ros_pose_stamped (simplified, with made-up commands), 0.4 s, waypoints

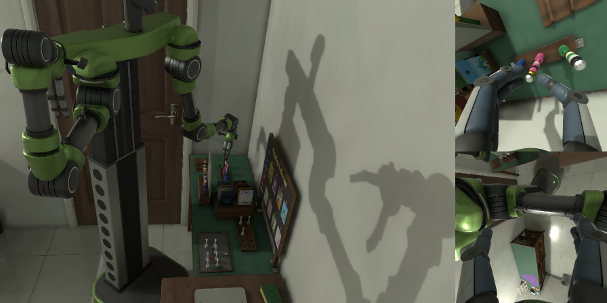R 189 -403 1703, -23 36 -90, 56 -71 -42, 126, tips 0 -75 146, 12 74 147, -12 74 147. L 89 663 889, 5 -24 -97, -22 94 -25, 22, tips 0 20 145, 12 -19 147, -12 -19 147. Base. Camera 1021 -940 2165, -42 71 -56, 83 55 9
right_pose: {position: {x: 0.1887, y: -0.4034, z: 1.7030}, orientation: {x: -0.923, y: -0.317, z: 0.049, w: 0.213}}
right_gripper: {position: 0.1261}
right_thumb: {thumb_x: 0.0000, thumb_y: -0.0748, thumb_z: 0.1456}
right_index: {index_x: 0.0115, index_y: 0.0736, index_z: 0.1467}
right_middle: {middle_x: -0.0115, middle_y: 0.0736, middle_z: 0.1467}
left_pose: {position: {x: 0.0894, y: 0.6625, z: 0.8889}, orientation: {x: -0.116, y: 0.986, z: -0.123, w: 0.012}}
left_gripper: {position: 0.0224}
left_thumb: {thumb_x: 0.0000, thumb_y: 0.0202, thumb_z: 0.1454}
left_index: {index_x: 0.0115, index_y: -0.0190, index_z: 0.1467}
left_middle: {middle_x: -0.0115, middle_y: -0.0195, middle_z: 0.1467}
base: {forward: 0.0000, left: 0.0000, turn_left: 0.000}

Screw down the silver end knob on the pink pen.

right_pose: {position: {x: 0.1882, y: -0.4039, z: 1.7030}, orientation: {x: -0.923, y: -0.317, z: 0.049, w: 0.214}}
left_pose: {position: {x: 0.0857, y: 0.6612, z: 0.8869}, orientation: {x: -0.389, y: 0.913, z: -0.112, w: 0.048}}
left_gripper: {position: 0.0125}
left_thumb: {thumb_x: 0.0000, thumb_y: 0.0133, thumb_z: 0.1432}
left_index: {index_x: 0.0115, index_y: -0.0132, index_z: 0.1446}
left_middle: {middle_x: -0.0115, middle_y: -0.0134, middle_z: 0.1446}
base: {forward: 0.0001, left: 0.0000, turn_left: 0.000}
